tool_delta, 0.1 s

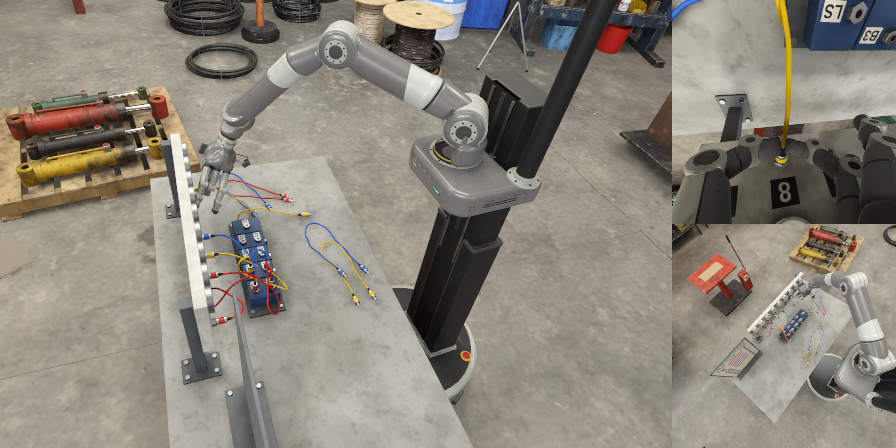R -357 992 1158, -42 86 -30, 31 -17 -93, 0, tips 0 -14 157, 30 98 175, 0 10 159, -30 98 175. Base. Camera 1989, 5 69 72, 100 -8 0

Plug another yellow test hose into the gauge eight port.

R500501497500499500512t500493501i500522485m500510501r500520487 B500500500
